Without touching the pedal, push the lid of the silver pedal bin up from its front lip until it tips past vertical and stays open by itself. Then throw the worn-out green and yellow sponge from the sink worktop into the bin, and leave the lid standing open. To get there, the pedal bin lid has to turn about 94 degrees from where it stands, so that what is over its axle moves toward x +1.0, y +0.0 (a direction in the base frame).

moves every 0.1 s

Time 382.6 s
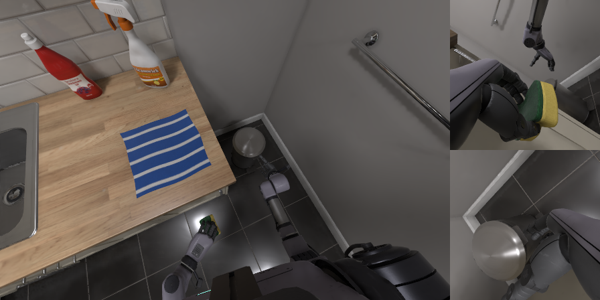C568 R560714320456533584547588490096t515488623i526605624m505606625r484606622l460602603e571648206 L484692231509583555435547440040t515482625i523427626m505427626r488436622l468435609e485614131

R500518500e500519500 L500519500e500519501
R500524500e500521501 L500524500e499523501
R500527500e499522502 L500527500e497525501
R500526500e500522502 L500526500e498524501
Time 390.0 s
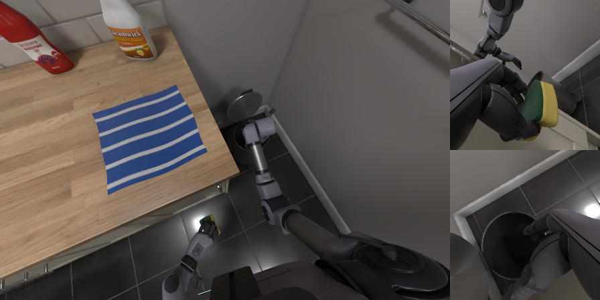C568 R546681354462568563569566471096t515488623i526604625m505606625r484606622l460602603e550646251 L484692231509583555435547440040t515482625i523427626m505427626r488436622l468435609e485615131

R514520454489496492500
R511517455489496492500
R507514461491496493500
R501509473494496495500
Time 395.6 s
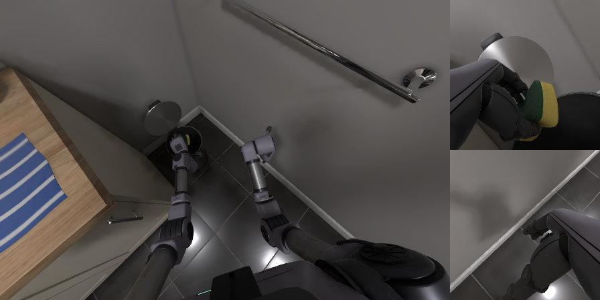C568 R550690331469583546581549467096t515488623i526604625m505606625r484606622l460602603e548649236 L435707350475582551544557430040t515482625i523427626m505427626r488436622l468435609e462643233

L497499516
L500501505
L501500501
hold
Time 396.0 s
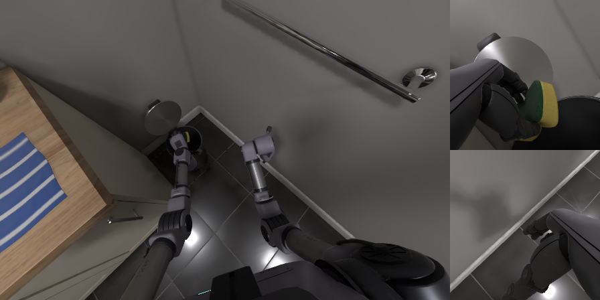C568 R550691330469583546581549467096t515488623i526604625m505606625r484606622l460602603e548649236 L435707353475582551544557430040t515482625i523427626m505427626r488436622l468435609e461639240

hold
Lt500494499i500503499r500499500
Lt500501500i500497500m500496500r499491501l499493501
Lt500513501i501484501m500484501r498477502l496479500
Lt501520500i502477500m500477500r497471501l494473498
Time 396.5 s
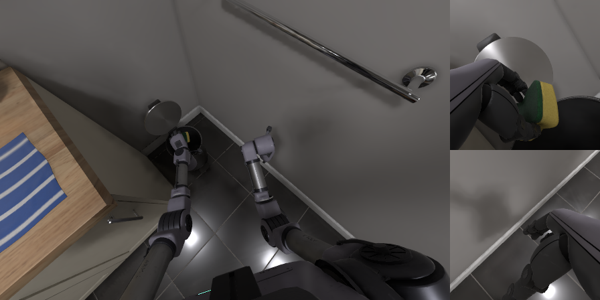C568 R550691330469583546581549467096t515488623i526604625m505606625r484606622l460602603e548649236 L435707353475582551544557430052t514488625i523421627m505421626r487427623l466427610e461639240

Lt501518499i502479499m500479499r498479500l495478496
Li501488498r499486498
Li500496499m500496499l499496498
Lt500501500
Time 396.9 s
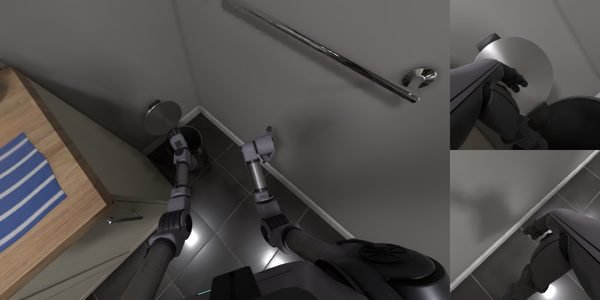C568 R550690330469583546581549467096t515488623i526604625m505606625r484606622l460602603e548649236 L435707353475582551544557430089t515505625i525401625m505400625r485403622l462407608e461639240

hold
hold
hold
hold
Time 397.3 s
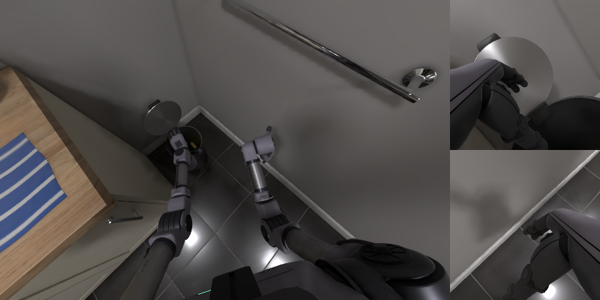C568 R550690330469583546581549467096t515488623i526604625m505606625r484606622l460602603e548649236 L435707353475582551544557430089t515505625i525401625m505401625r485402622l462407608e461639240

hold
hold
hold
L499498499
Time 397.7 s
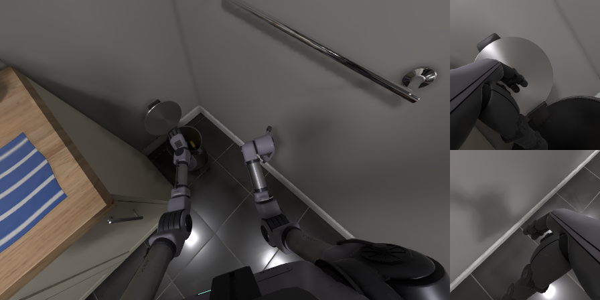C568 R550690330469583546581549467096t515488623i526604625m505606625r484606622l460602603e548649236 L435707353475582551544557430089t515505625i525401625m505401625r485402622l462407608e461639240

L499495497500499500500
L499488493500498499500
L500480489501497498500
L502469484503497497500
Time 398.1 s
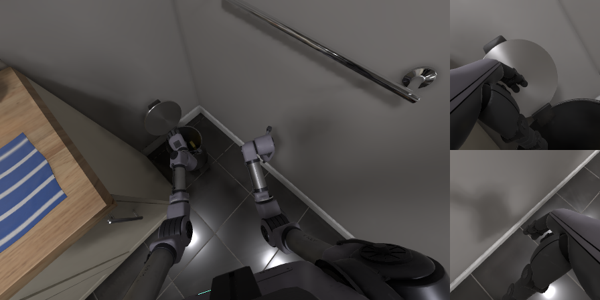C568 R550690330469583546581549467096t515488623i526604625m505606625r484606622l460602603e548649236 L435702350475582551547556432089t515505625i525401625m505401625r485402622l462407608e461643233

L503460480504497495500
L503457478503497493500
L503460479502497492500
L503472486501499493500
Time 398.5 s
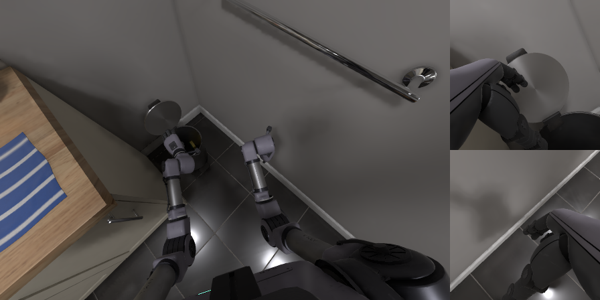C568 R550691330469583546581549467096t515488623i526604625m505606625r484606622l460602603e548649236 L437684341480583553555554436089t515505625i525401625m505401625r485402622l462407607e464648218

L503483492499500495500
L501493496
hold
L500500500
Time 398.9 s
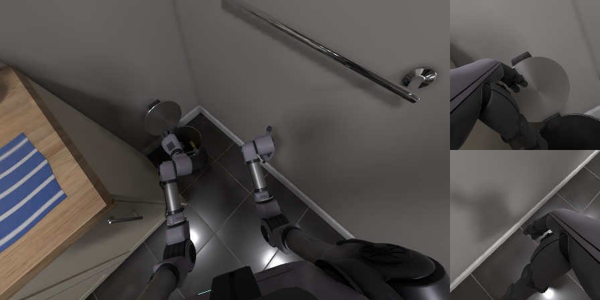C568 R550690330469583546581549467096t515488623i526604625m505606625r484606622l460602603e548649236 L438680339484584552557551436089t515505625i525401625m505401625r485402622l462407607e464649215

hold
hold
hold
hold
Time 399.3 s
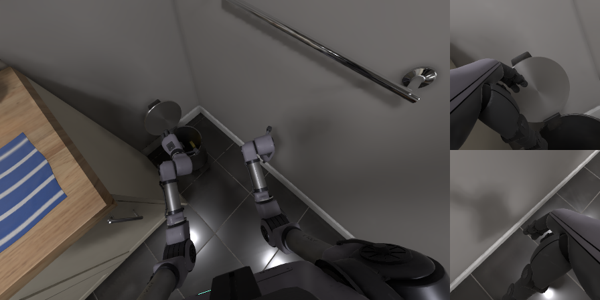C568 R550690330469583546581549467096t515488623i526604625m505606625r484606622l460602603e548649236 L438680339484584552557551436089t515505625i525401625m505401625r485402622l462407607e464649215

hold
hold
